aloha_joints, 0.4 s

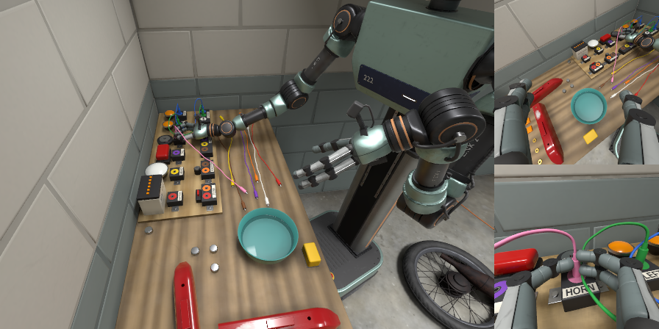R joints 12 23 54 73 21 45, 637 -557 63, 86 -50 -11, -50 -87 -1, 3, tips 0 -12 130, 12 7 131, -12 10 131. L joints 22 4 136 40 -109 60, 498 116 365, 56 -56 -61, -79 -57 -22, 126, tips 0 75 145, 12 -74 147, -12 -74 147. Torso joints 783. Base. Camera 811 386 710, -37 -64 -67, -88 48 2
[0.388, 0.076, 2.373, 0.706, -1.900, 1.054, 1.00, 0.000, 0.075, 0.145, 0.012, -0.074, 0.147, -0.012, -0.074, 0.147, 0.208, 0.393, 0.951, 1.273, 0.374, 0.792, 0.03, 0.000, -0.012, 0.130, 0.012, 0.007, 0.131, -0.012, 0.010, 0.131, 0.783, 0.000, 0.000, 0.000]

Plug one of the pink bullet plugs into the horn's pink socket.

[0.385, 0.077, 2.375, 0.707, -1.899, 1.055, 1.00, 0.000, 0.075, 0.145, 0.012, -0.074, 0.147, -0.012, -0.074, 0.147, 0.207, 0.395, 0.956, 1.278, 0.375, 0.787, 0.15, 0.000, -0.018, 0.130, 0.012, 0.017, 0.131, -0.012, 0.017, 0.130, 0.783, 0.000, 0.000, 0.000]
